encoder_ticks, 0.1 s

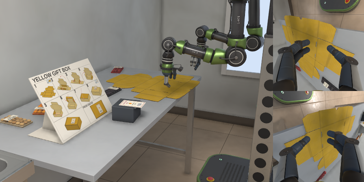R joints 6 -14 117 -5 -100 -91, 385 -179 103, 10 57 -81, 5 81 58, 45, tips 0 -32 146, 12 31 147, -12 31 147. L joints 14 -10 113 -4 -100 -104, 400 226 103, 5 -58 -81, 2 82 -58, 45, tips 0 32 145, 12 -31 147, -12 -31 147. Torso joints 695. Base. Camera -236 1911 632, 43 -85 -31, -89 -45 0
2115,1887,3383,1997,909,1010,45,0,-32,146,12,31,147,-12,31,147,2206,1939,3338,2003,911,866,45,0,32,145,12,-31,147,-12,-31,147,695,0,0,2048

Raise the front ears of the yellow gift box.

2112,1889,3337,1997,953,1017,46,0,-32,146,12,31,147,-12,31,147,2207,1943,3290,2004,955,868,46,0,32,145,12,-31,147,-12,-31,147,695,0,0,2048
